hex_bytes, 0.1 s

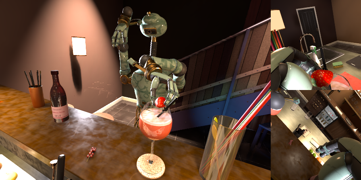R -78 -9 712, 0 100 0, -39 0 -92, 81, tips 13 -10 103, 18 89 104, 3 90 105. L 83 149 348, -16 76 -63, -78 29 56, 27, tips 13 -18 104, 18 -57 105, 4 -58 105. Camera 388, 1 31 95, 100 -5 0

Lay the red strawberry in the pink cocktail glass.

7FA7FD8018008008000008008008008008008008008008007FB805805800800800B2F800800800800800800800800800
